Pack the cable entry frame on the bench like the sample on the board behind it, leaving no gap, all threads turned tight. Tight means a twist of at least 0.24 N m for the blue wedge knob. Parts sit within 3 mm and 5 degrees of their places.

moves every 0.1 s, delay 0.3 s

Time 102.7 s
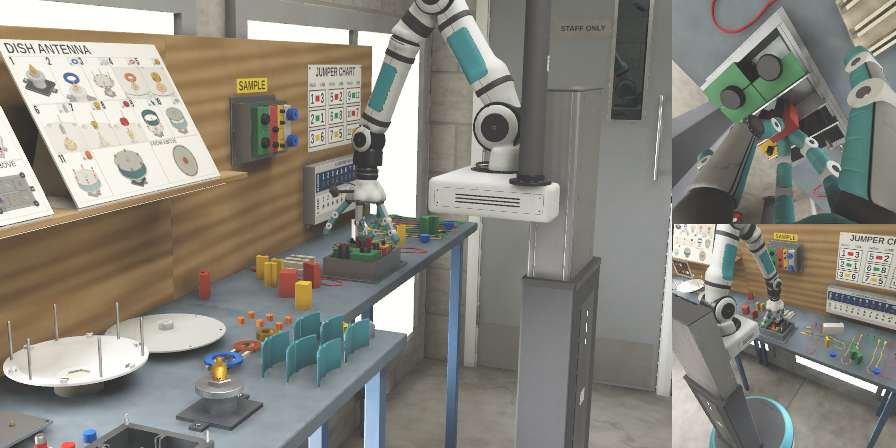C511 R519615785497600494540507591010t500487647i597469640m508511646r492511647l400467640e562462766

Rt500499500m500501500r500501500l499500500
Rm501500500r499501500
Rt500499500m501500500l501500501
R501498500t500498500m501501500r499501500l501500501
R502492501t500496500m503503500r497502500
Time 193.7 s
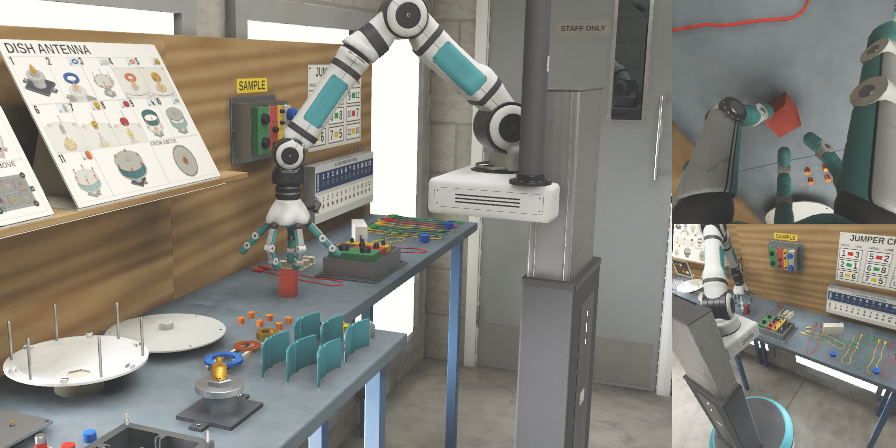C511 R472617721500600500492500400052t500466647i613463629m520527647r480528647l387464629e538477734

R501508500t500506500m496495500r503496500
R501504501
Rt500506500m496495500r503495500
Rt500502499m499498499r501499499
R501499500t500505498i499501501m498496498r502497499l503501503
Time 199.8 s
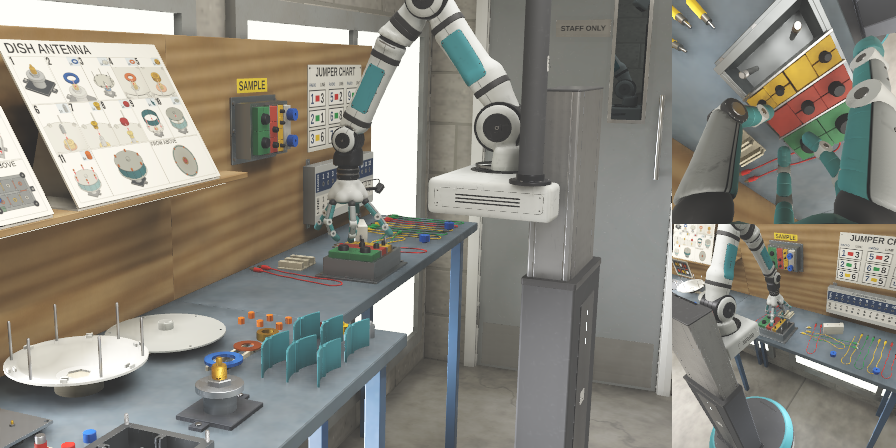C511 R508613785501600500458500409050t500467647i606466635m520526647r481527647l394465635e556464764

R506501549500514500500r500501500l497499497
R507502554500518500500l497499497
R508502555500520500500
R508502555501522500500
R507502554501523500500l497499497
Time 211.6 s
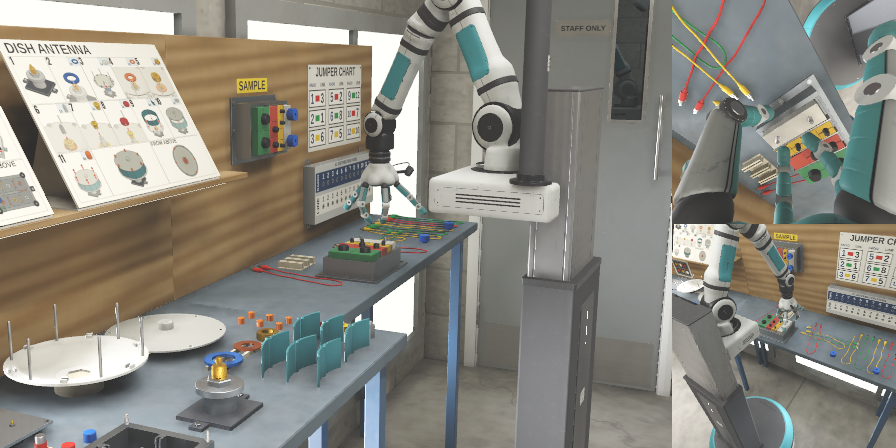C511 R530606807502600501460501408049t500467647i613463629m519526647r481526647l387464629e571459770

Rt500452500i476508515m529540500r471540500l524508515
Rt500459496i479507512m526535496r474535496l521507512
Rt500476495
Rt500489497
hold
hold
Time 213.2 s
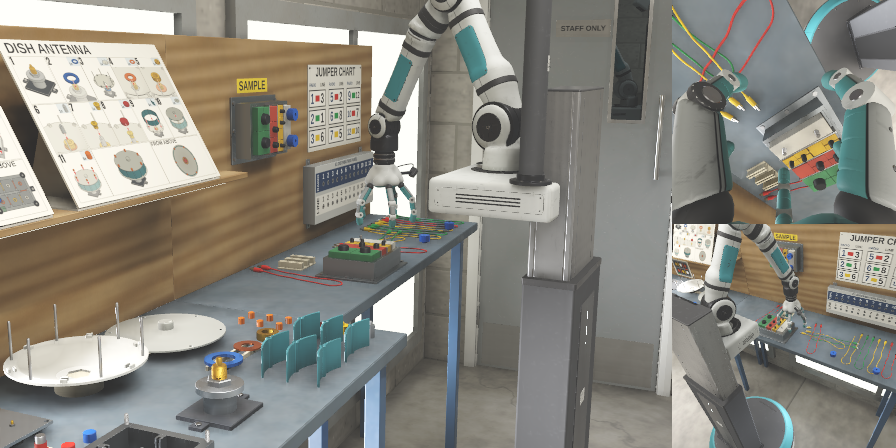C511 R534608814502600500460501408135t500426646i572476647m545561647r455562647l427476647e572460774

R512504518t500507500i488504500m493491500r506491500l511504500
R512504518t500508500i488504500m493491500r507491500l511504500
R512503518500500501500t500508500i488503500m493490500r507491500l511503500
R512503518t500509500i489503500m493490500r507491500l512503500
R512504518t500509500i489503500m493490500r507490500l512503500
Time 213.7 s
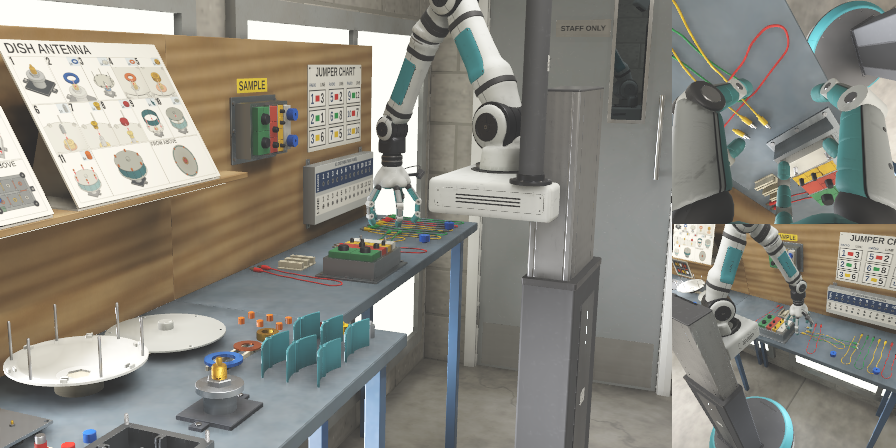C511 R540610824502600501461501408110t500433647i557482646m535549647r464550647l443482647e573462780

R512504518t500509500i489504500m493490500r507490500l511504500
R512503518t500510500i489504500m493490500r507490500l511504500
R512503518500499500500t500511500i489504500m493490500r507490500l511504500
R512503518t500511500i489504500m493490500r507490500l512504500
R512504517t500511500i495502500m497496500r504495500l505502500
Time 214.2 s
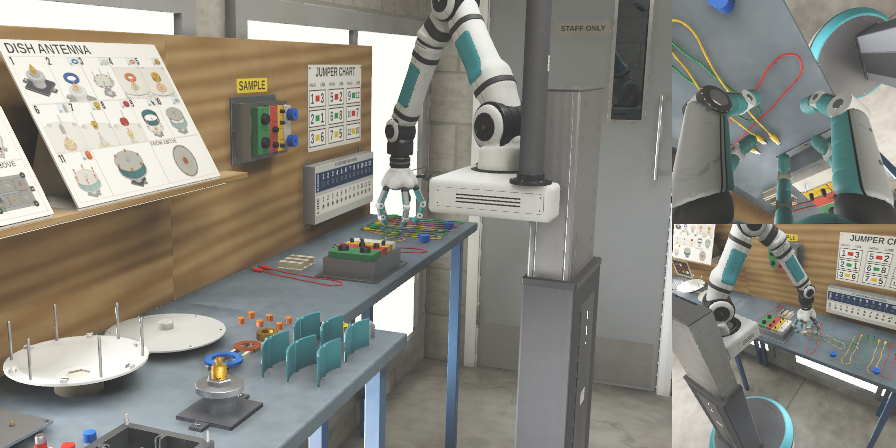C511 R546613834501600500461501408079t500446647i540487647m525535647r473536647l459486647e574465786

R512504517t500511500i495501500m497496500r504495500l505502500
R512504517t500512500l503501500
R512503517t500503499i495502498m496495498r504495498l506502498
R512503518t500511495i481506491m488484491r512483491l519506491
R512504518t500502500i500501500m500499500r501499500l501500500
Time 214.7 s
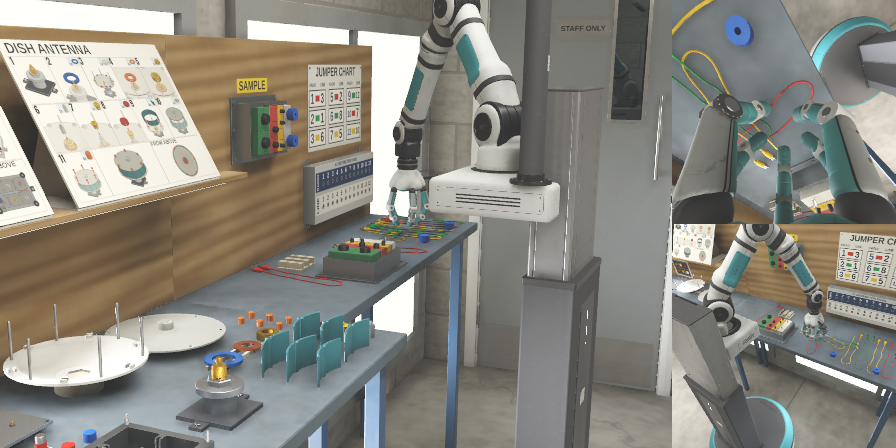C511 R552615845501600500461500408050t500463647i528491647m518525647r482525647l471491647e576468793

R512504518t500502500i498500500m499498500r501498500l502500500
R511504517500499500500t500509497i491503495m494492495r506492495l509503495
R511503517t500499501i506498502m503505502r496505502l494498502
R512503517t500499502
R512503517m507510505
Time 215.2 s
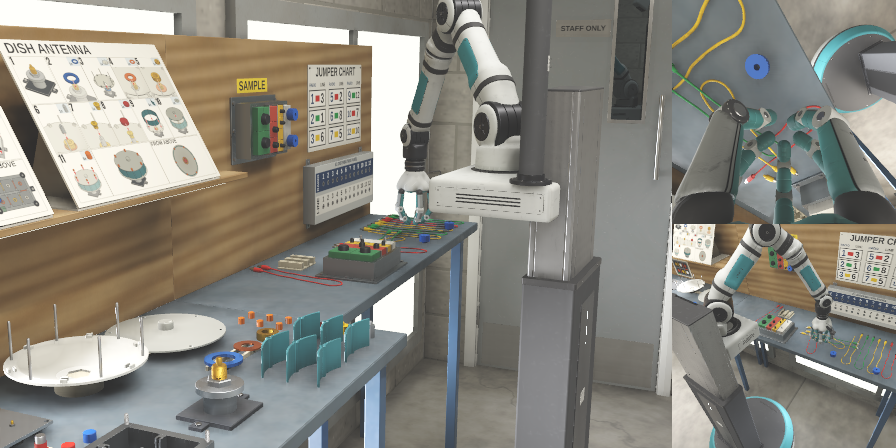C511 R558618855501600500461500408032t500472645i521494644m513517645r487518645l480493645e579472799

R511503516
R510503515
R509503512500500501500
R507502510
R506502509
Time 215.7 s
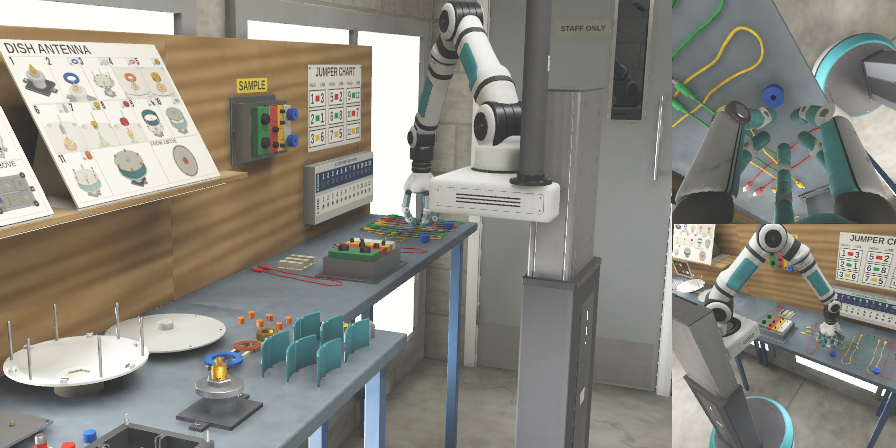C511 R564620865501600500462500407039t500472647i526492646m516522646r484522646l475492646e581476805

R505503506
R504504504
R502505502
R501505500
R501504500
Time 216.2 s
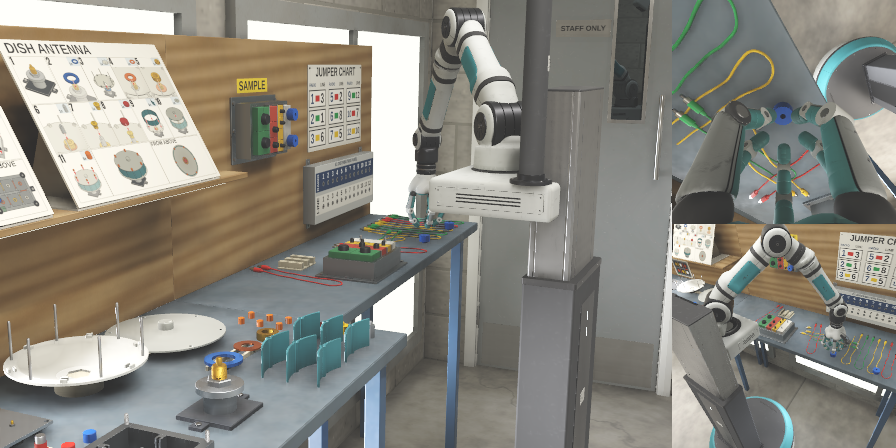C511 R567622870500600499462499407039t500472647i526492646m516522647r484522647l474491646e583480809

R501504499
R501505499
R500503499
hold
hold
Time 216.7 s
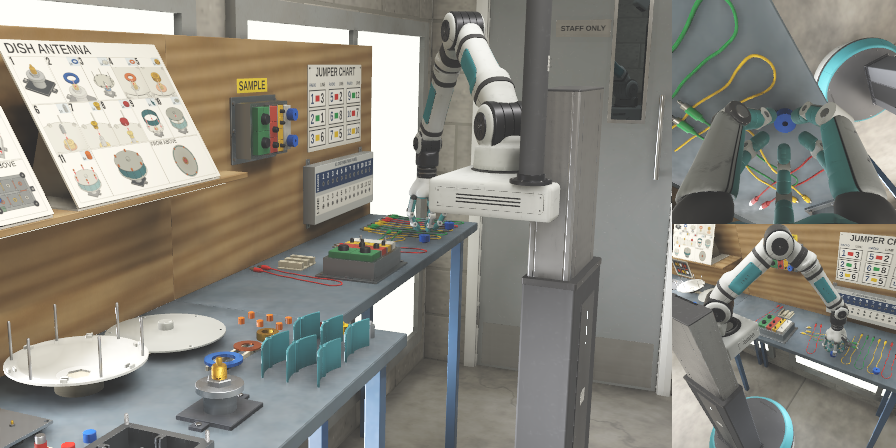C511 R568625872500600500462500407040t500472647i526492646m516522647r484522647l474491646e583482811

hold
hold
hold
R500499498
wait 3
R500503498
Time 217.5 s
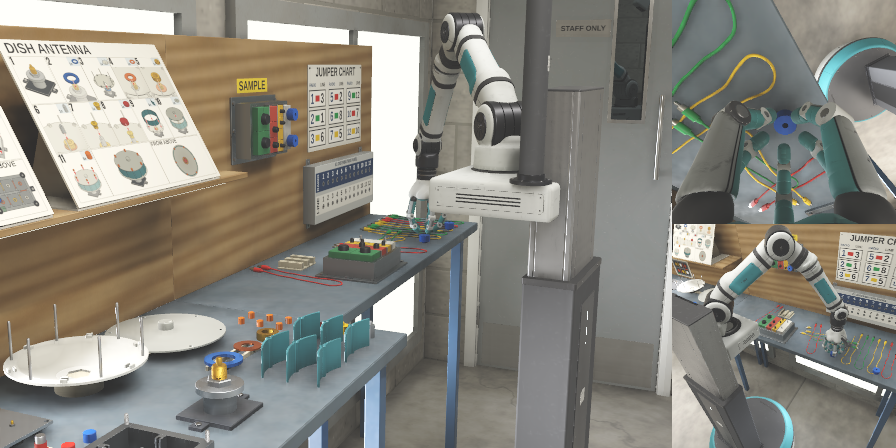C511 R568626872500600500462500407040t500472647i526492646m516522647r484522647l474491646e583482811

R500508497
R500511497
R500511499
R501507499
R501504499t500503500i499500500m499498500r501499500l501500500
Rt500506500i496501500m497496500r503496500l504501500
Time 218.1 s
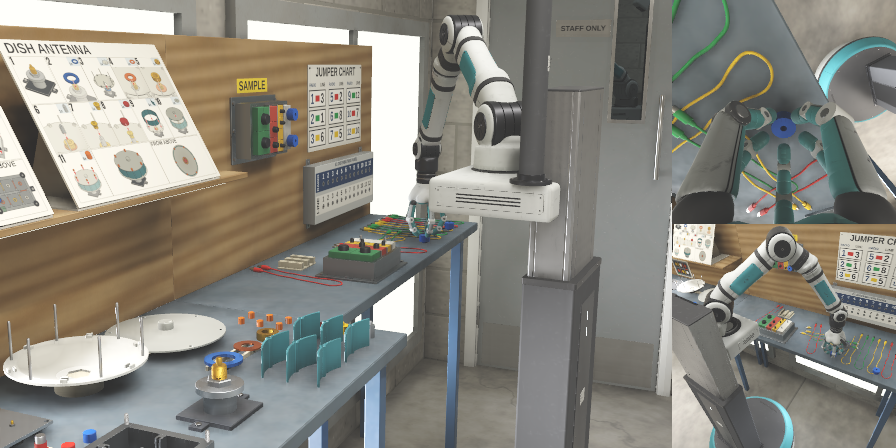C511 R567629871500600500462500407040t500472647i526492646m516522647r484522647l474491646e582484813

hold
Rt500506500i496501500m497496500r503496500l504502500
Ri496501500m497496500r503496500l504502500
Rt500501499i496501500l504502500
Rt500503499i499501500m498497499r502498499l501500500
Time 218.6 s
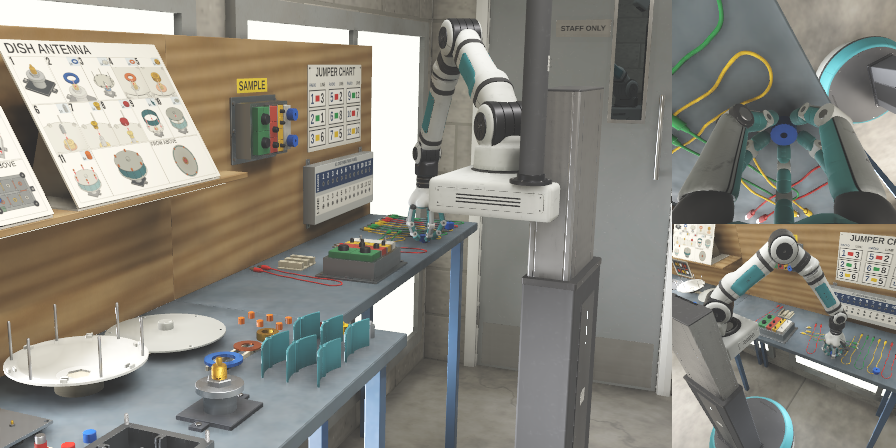C511 R567632871500600500462500407032t500477647i524492646m514520647r485520647l476492647e582486814

Rt500507497i496502497m496494496r504494496l505501497
R500497499t500509496i493503495m494492494r506492494l508502495
R500488499i493502496r506492495
R501476499l506502497
R501465498m495492496
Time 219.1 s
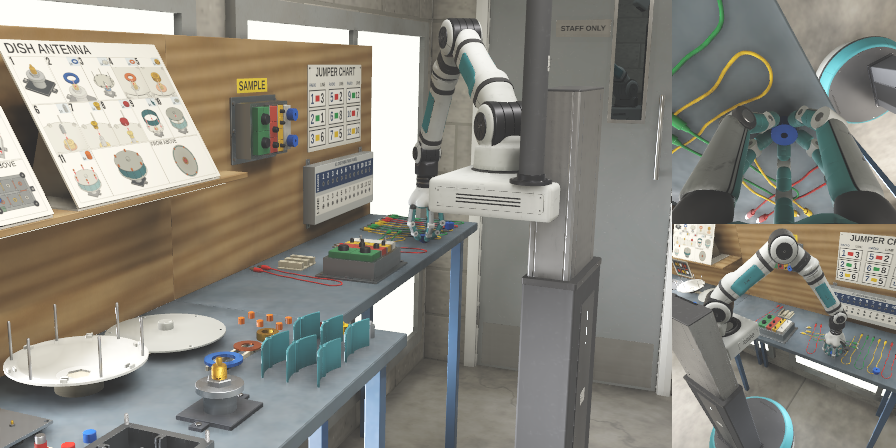C511 R567632871500600500462500407028t500478647i521493646m513518647r487518647l480493647e582486814

R501459498
R499460497
R497465495500499499500
R492476487500497499500
R485486479500494500500
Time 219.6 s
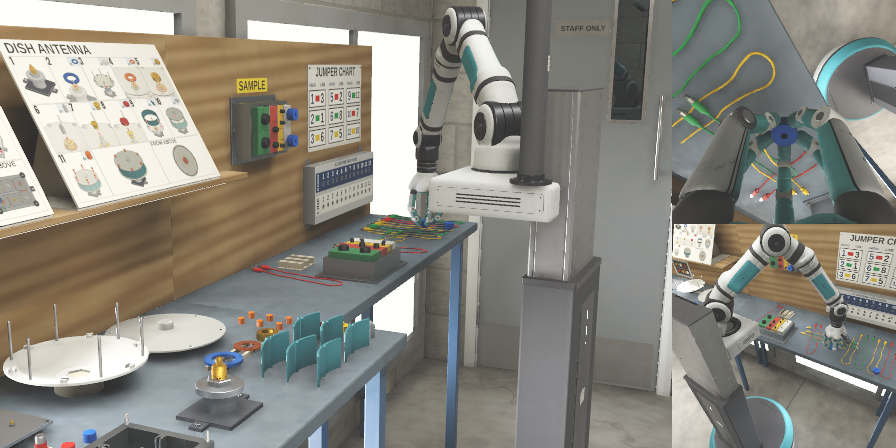C511 R567618871500600500462500407027t500479647i520493645m512517646r487518646l481494646e584477807

R477494468500489500500
R471498460500484500500
R468499457500480500500
R468499456499478500500
R468499456499476501500
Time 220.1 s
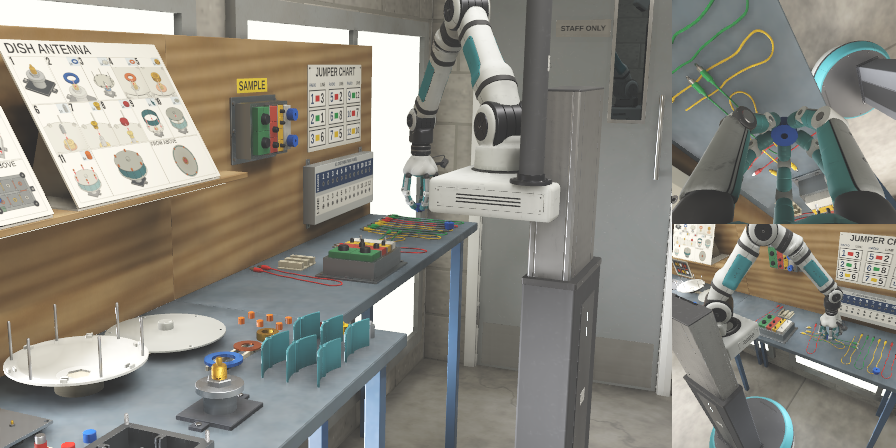C511 R561607862500600500472501404027t500479647i520493645m512517646r487518646l481494646e582469796

R469500456499475501500
R469499457500475501500
R468499457500475500500
R468499457500476500500i495502498r504492496
R469499457499477501500
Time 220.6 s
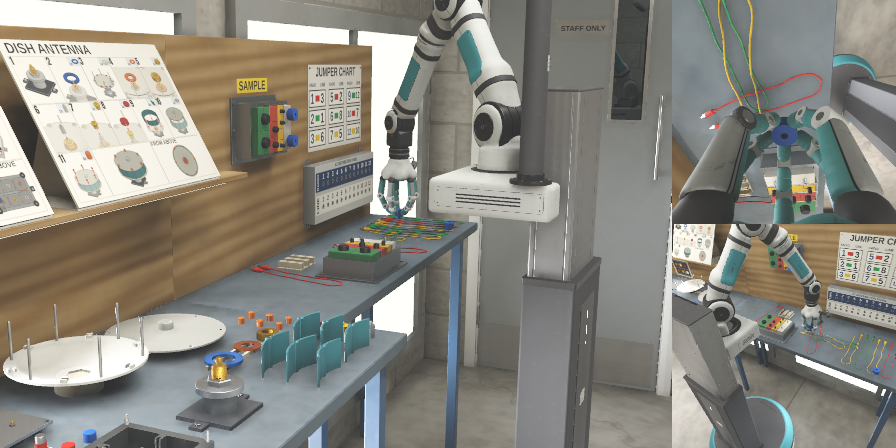C511 R543607838500600500514500401027t500479647i520493645m512517646r487518646l481494646e575464785

R470499457499480501500
R471500460499483501500
R476501467499488500500
R483503476500493500500
R491508487500496501500
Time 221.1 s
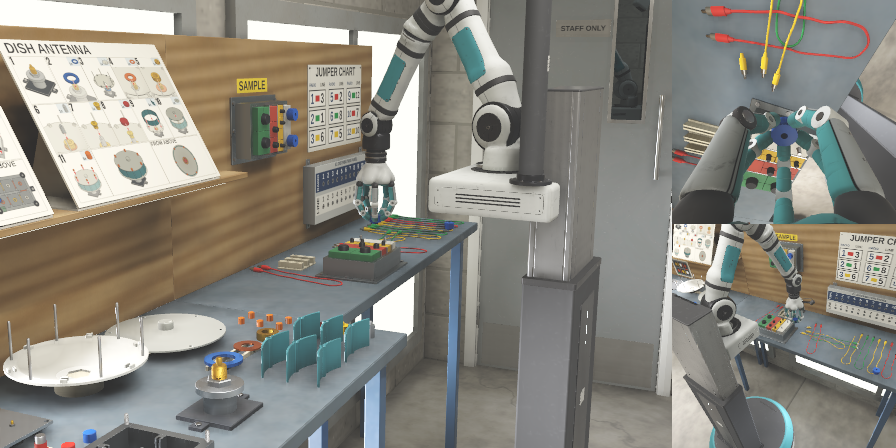C511 R525607814500600501555500417027t500479647i520493645m512517646r487517646l481494646e569461774

R498512495499499501500
R501508500
R501502501
hold
hold
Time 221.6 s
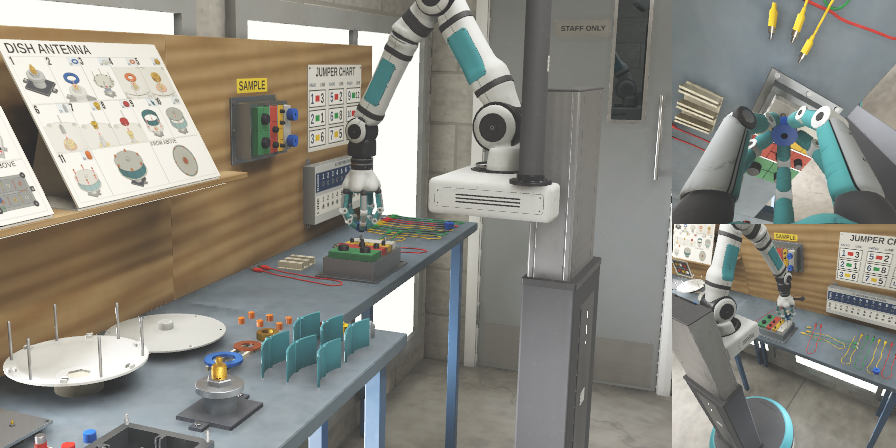C511 R517610802500600500566500425027t500479647i520493645m512517646r487517646l481494646e563463771

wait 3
R501499501
R502499501
Rt500509496i494501498m496491496l505503498
hold
hold
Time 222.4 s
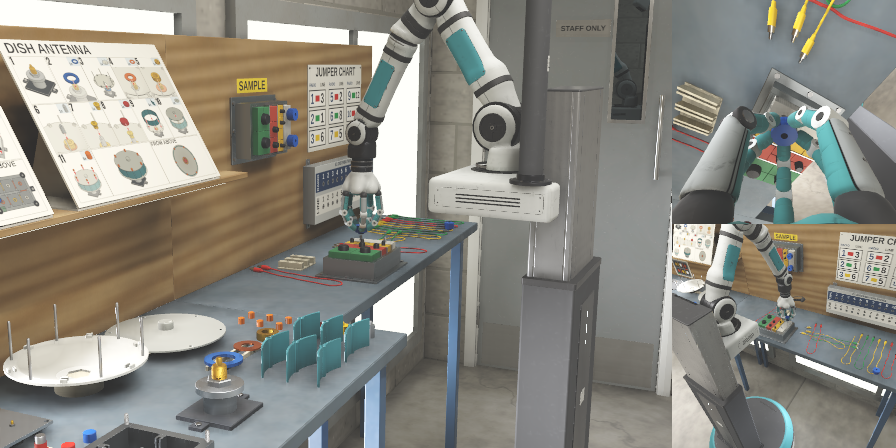C511 R517611803500600500566500425027t500479647i520493645m512517646r487517646l481494646e562463771

R501501501
R501502501501500501500
hold
R501500500
R501502500
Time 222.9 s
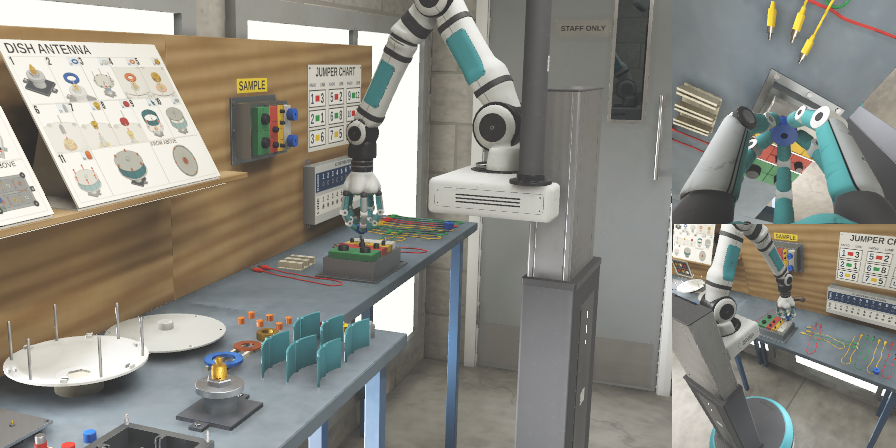C511 R517611803500600500566500425027t500479647i520493646m513517646r487517646l480494646e562463771

R501505500
R501506500i495502497m495492495l505501497
R501505500
hold
hold
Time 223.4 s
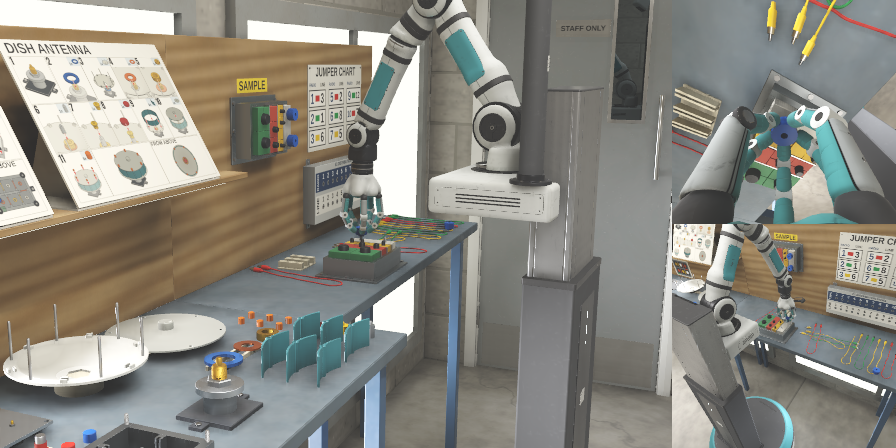C511 R517613803499600501566501425027t500479647i520493646m513517646r487517646l480494646e561464772

hold
R502501501500521500500
R502501501500543500500
R502501500500551500500m495492496r504491496l506501498
R502501500500552500500
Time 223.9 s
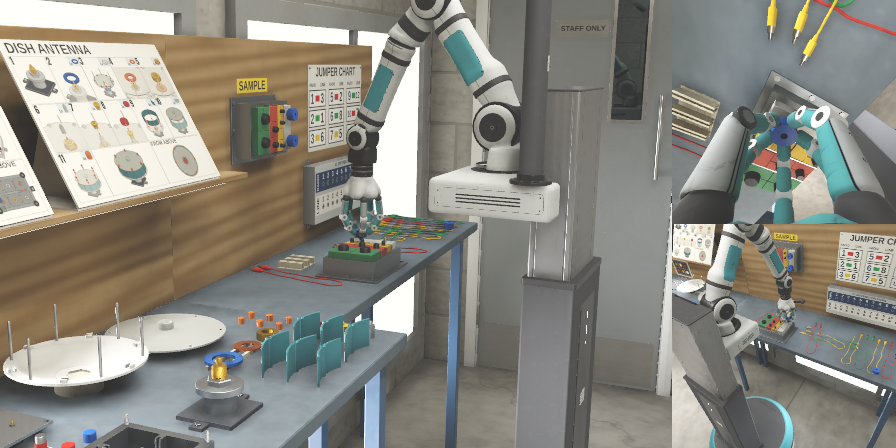C511 R517614803499600501563501422027t500479647i520493645m513517646r487518646l480494645e560464773

R502501500500552500500
R502501500499551500500
R502501500499551500500
R502501500500552500500
R502501500500552500500
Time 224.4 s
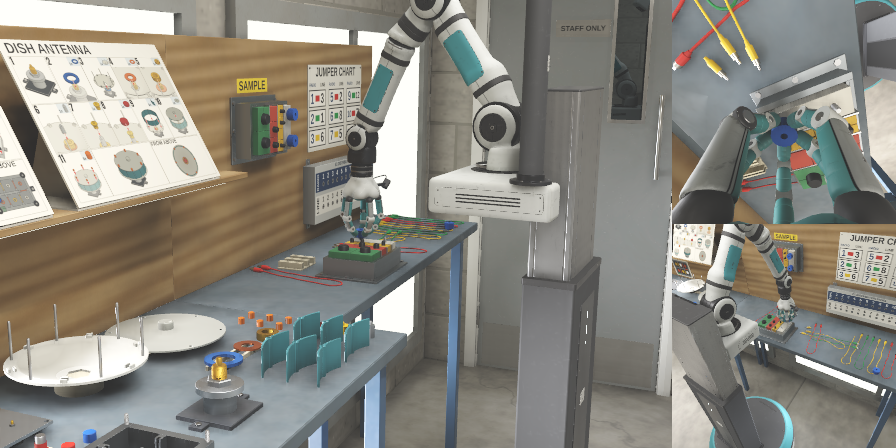C511 R517615803500600501473501404027t500479647i520493645m513517646r487517646l480494646e560465772

R502501500500553500500
R502501500499554500500
R502501500499554500500
R502501500500554500500
R502501500500554500500t500510495i495502498r504490495
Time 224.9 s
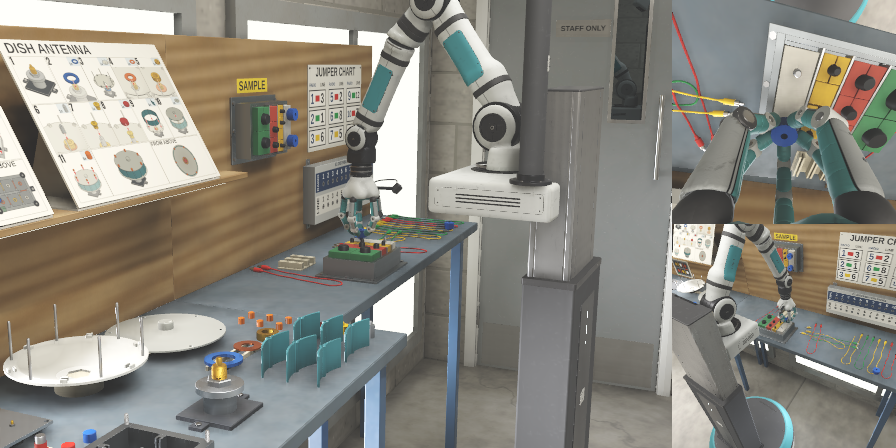C511 R517615803501600501405501469027t500479647i520493645m513517646r487517646l480494646e560465773

R502501500500554500500
R501501500500554500500
R501501500500554501500
R501501500500554501500
R501501500500553501500
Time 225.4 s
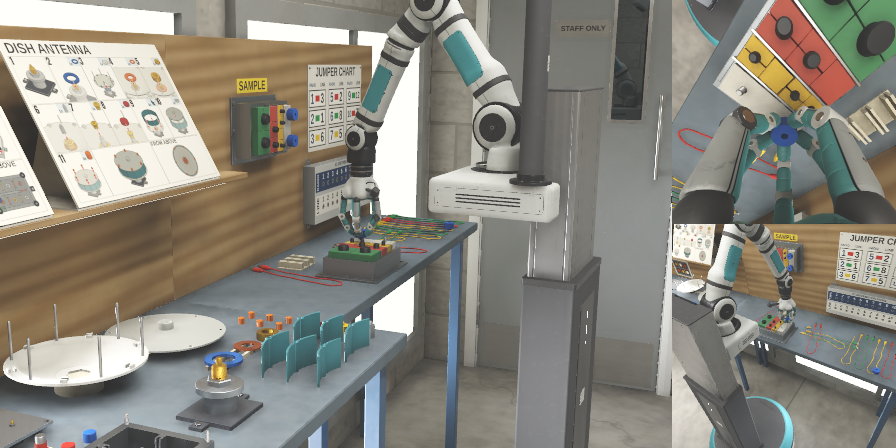C511 R517615803501600500423501564026t500479647i520493645m513517646r487517646l481494646e560465773

R501501500500552500500
R501501500500552500500
R501501500500552501500
R501501500500552501500
R501501500500551500500
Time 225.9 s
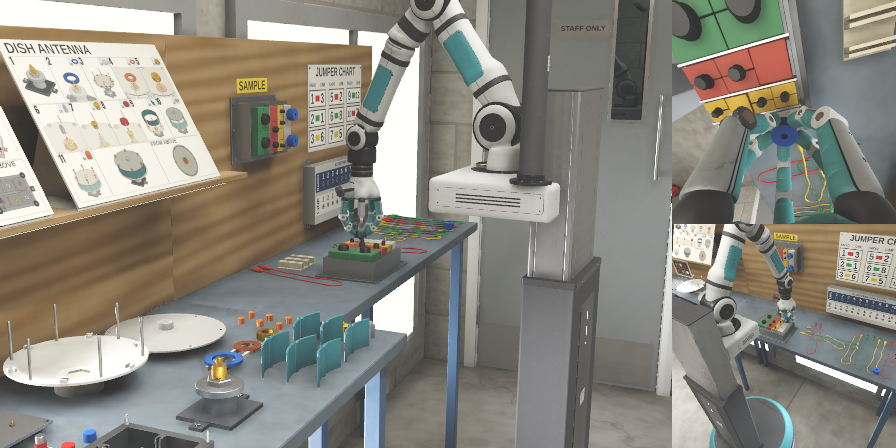C511 R517615803500600500512500599026t500479647i520493645m513517646r487517646l480494646e560465773

R501501501500551500500
R501501501500552500500
R502501501500552501500t500508496i496502498m495493496r504492496l505500498
R502501500500552501500t500504498i498501499m498497498r502497498l502500499
R501501500500552500500t500499500i501500500m501500500r500501500l500501500
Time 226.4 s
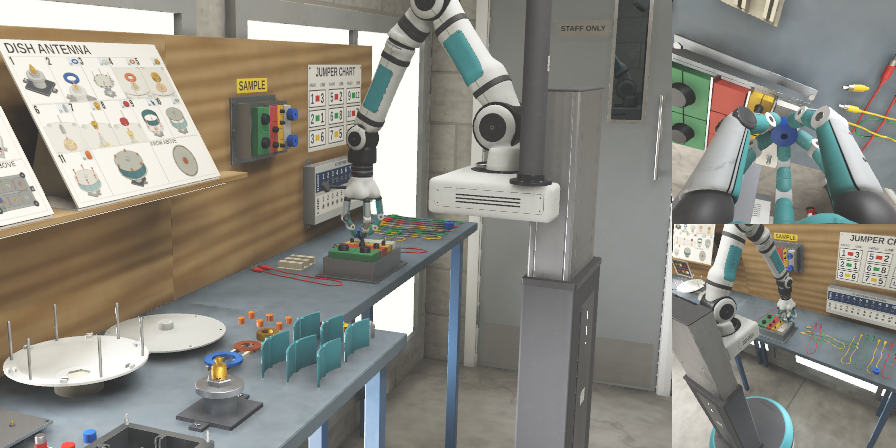C511 R517615803499600500588501547026t500479647i520493645m513517646r487517646l480494646e560465773

R501500500500540499500m501501500l499500500
R502499500500519499500t500499500i501500500r499500500
R502498500t500499500i501500500m500501500r499500500l499499500
Rt500498500i502500500m501502500r498501500l498499500
R502499500500489500500t500497500i504499500m502503500r497503500l496498500
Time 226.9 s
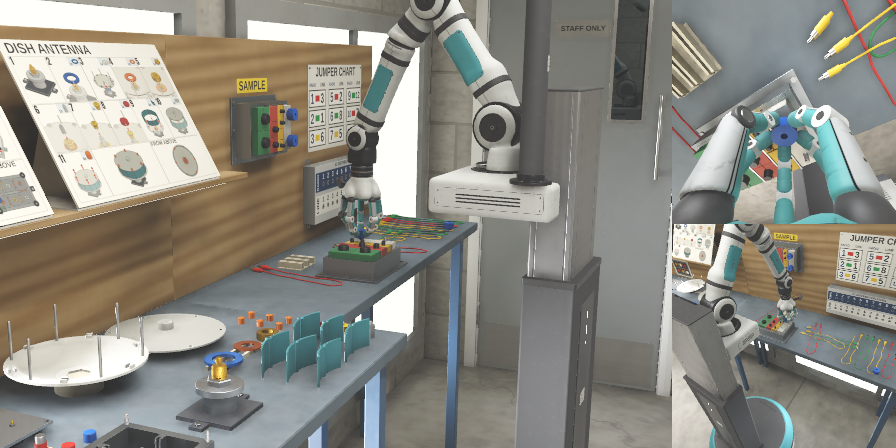C511 R517615803500600501594500466030t500478647i521492646m514518646r487519646l479494646e560465773

R501499500500468500500i503499500r498502500l497499500
R501499500500454500500t500497500l498499500
R501499500500450500500
R501499500500449500500
R501499500500449500500i501500500m500501500l499499500
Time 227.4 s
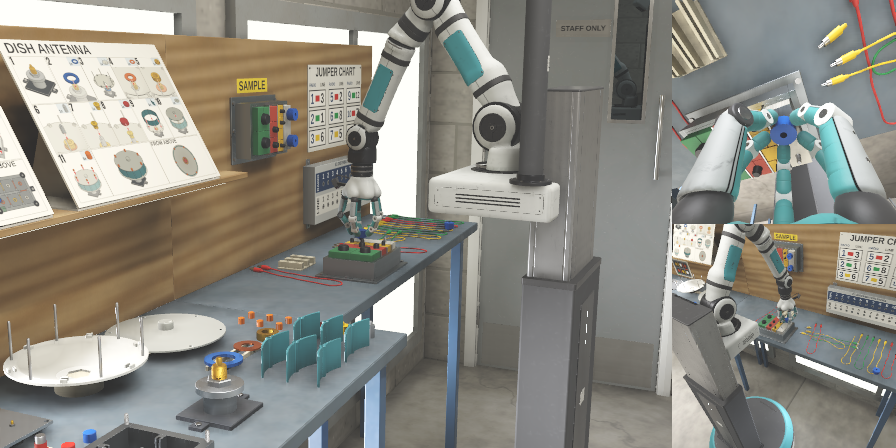C511 R517614803500600501600500495036t500474647i524492646m515521646r484521646l476492646e560465773

R501500501500449500500i501500501
R501500501500449500500
R501499500500449500500
R501499500500449500500r500501500
R502499500500449500500
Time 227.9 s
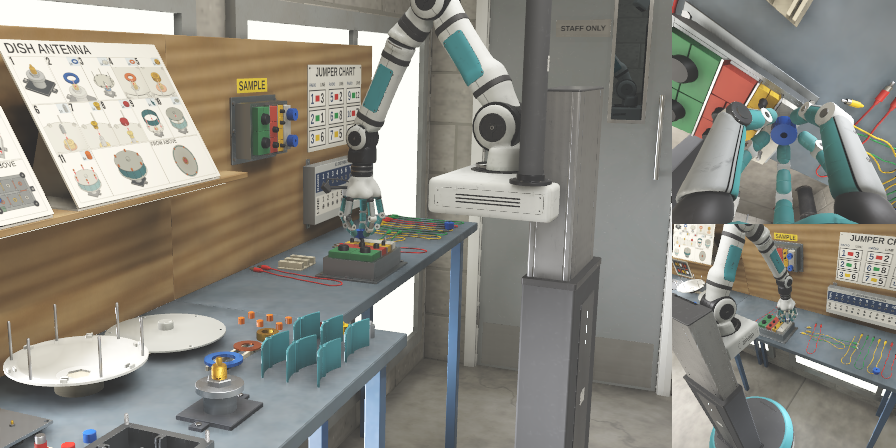C511 R517614803500600501561500579038t500473647i525491646m515522646r484521646l475492646e560464773

R502499500500449499500
R501499500500449499500
R500500500500449500500
R501500500500449500500
R502499500500449500500
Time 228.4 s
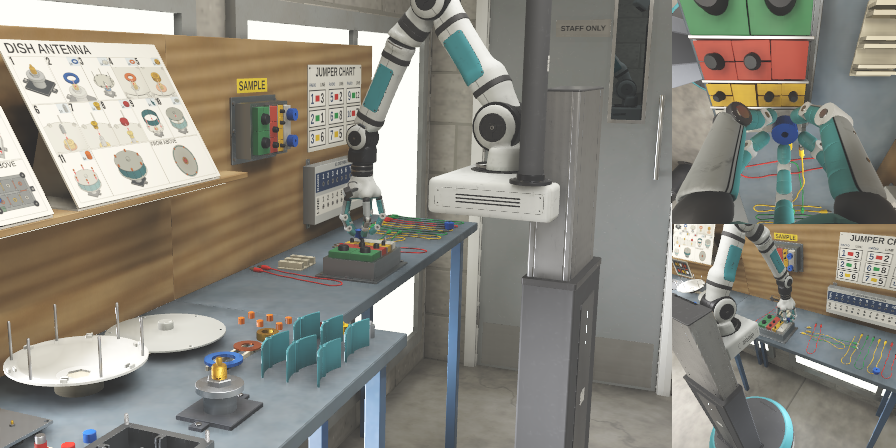C511 R517614803500600500469500595038t500473647i526491647m516522646r484522646l474491646e560464773

R501499500500449500500
R501499500500449500500
R501500500500449500500
R501499500500449500500
R501499500500449500500
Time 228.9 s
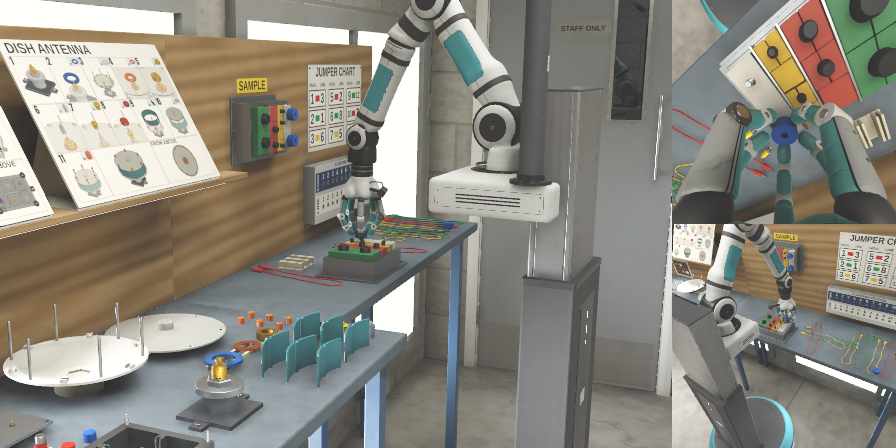C511 R517614803500600500404500528038t500473647i526491647m516522646r484522646l474491646e560464773

R501499500500449500500
R501500500500449500500
R501500500500449500500
R501499500500449500500
R501499500500449500500
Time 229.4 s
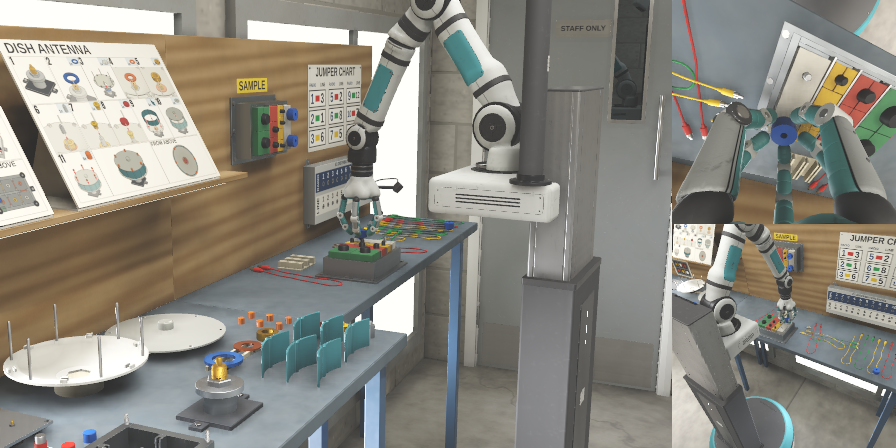C511 R517614803500600500423500436038t500473647i526491647m515522646r484522646l474491646e560465773

R501499500500449500500
R501499500500449500500t500503499i499501500m500499500r500499500
R501499500500449500500t500506499i495502500m498497500r502496500l503501500
R501499501500450501500
R501499501500463501500t500504500i495502500m498497500r503496500l503501500
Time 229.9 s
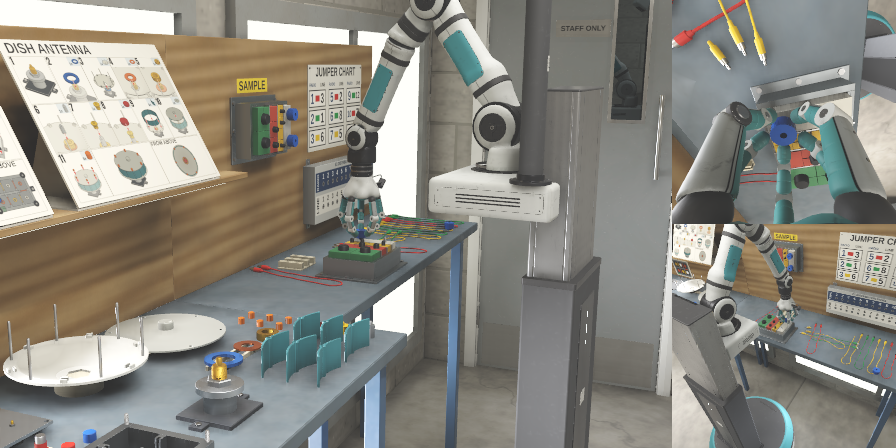C511 R517614803500600500509500400038t500473647i526491647m516522646r484522646l474491646e560465773

R502499500500483500500t500499500m498497500l504501500
Rt500502499i497501498m498498499r502498499l502501499
Rt500505497i493502496m496494496r504495496l506502497
Rt500507497i491503495m495493495r506493495l507503496
R501500500500514500500
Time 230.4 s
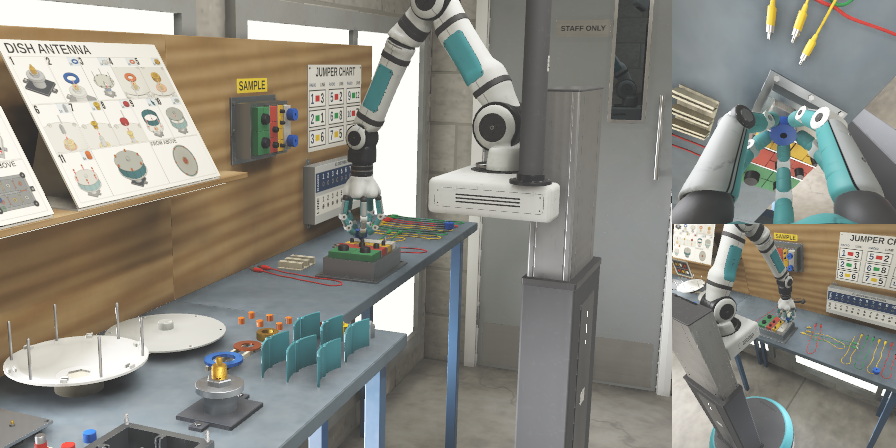C511 R517614803500600500566500425030t500477647i521493647m513519646r486518647l478492646e560465773

R501499500500535500500m496494497r505494497
R501499500500547500500r504494497
R501499500500550500500l506502497
R501499500500551500500
R501499500500551500500
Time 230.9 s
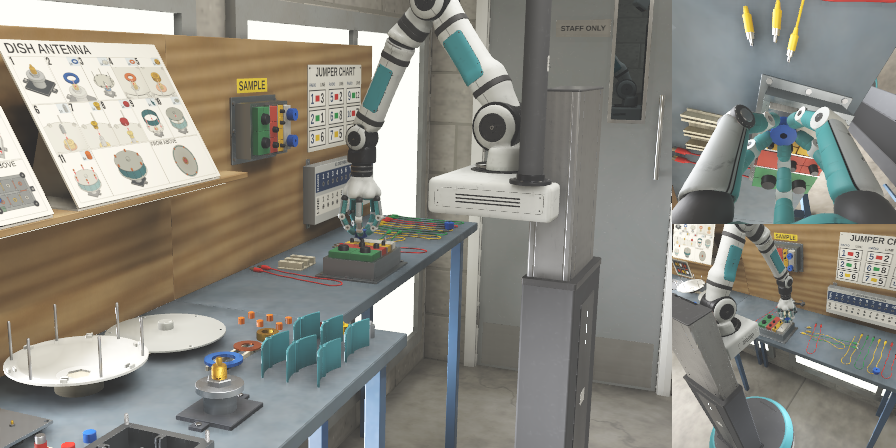C511 R517615803500600500537500407027t500478646i519494646m513517645r488517645l479493645e560465773

R501499500500551500500
R501499500500551500500
R501499500500551500500
R501499500500551500500
R501499500500551500500
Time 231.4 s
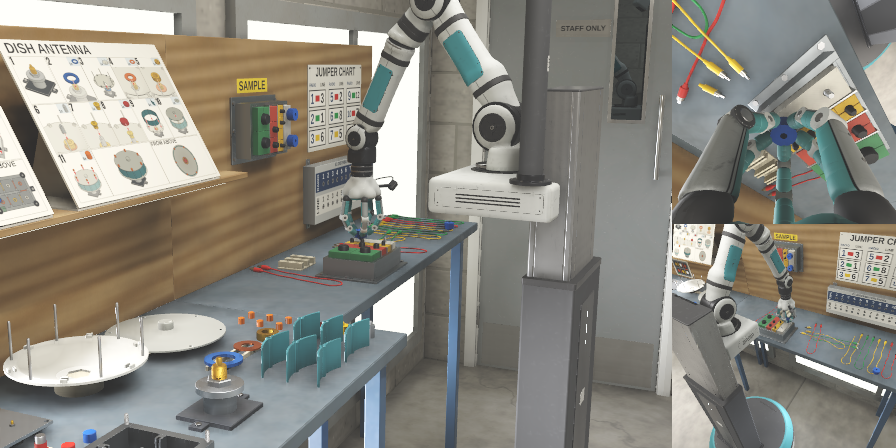C511 R517615803500600500445500417027t500479646i519494646m513517645r488517646l479493645e560465773

R501499500500552501500
R501499501500552501500
R501499501500551500500
R501499500500551500500i493503496m494495496r503493496l506501497
R502499500500551500500
